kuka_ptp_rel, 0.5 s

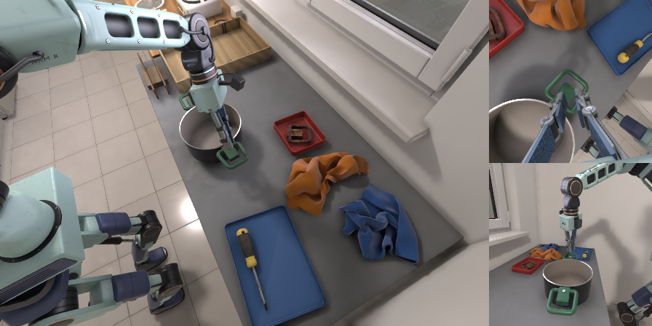R joints 21 40 42 91 -47 70 -110, 561 -19 151, 1 -33 -95, -55 -79 27, 17. Torso joints 329. Base. Camera 436 -413 680, 20 49 -85, 87 -49 -7

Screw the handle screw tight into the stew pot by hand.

PTP_REL {A1 15.62, A2 5.39, A3 14.63, A4 -0.11, A5 4.38, A6 -2.33, A7 -45.83}
